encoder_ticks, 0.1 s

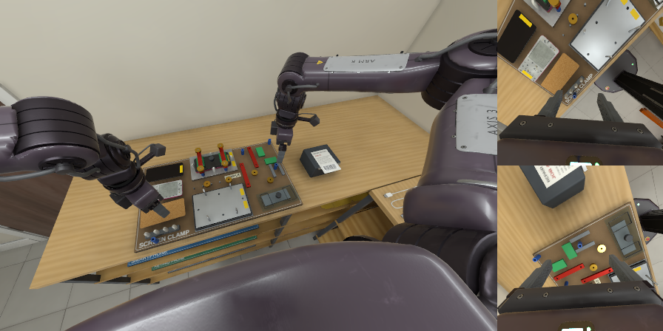R joints 114 45 -122 97 -73 15 72, 507 -253 150, 0 0 -100, -92 38 0, 110. L joints 135 44 -127 131 -66 20 118, 368 174 197, 0 0 -100, -81 -59 0, 67. Torso joints 774. Base. Camera 125 -19 626, 57 -16 -81, -27 -96 0
3340,2557,665,3146,1213,2216,2866,110,3580,2545,598,3542,1293,2278,3388,67,774,0,0,2048

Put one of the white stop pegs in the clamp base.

3338,2555,664,3143,1213,2216,2865,110,3476,2579,600,3554,1287,2174,3309,27,775,0,0,2048
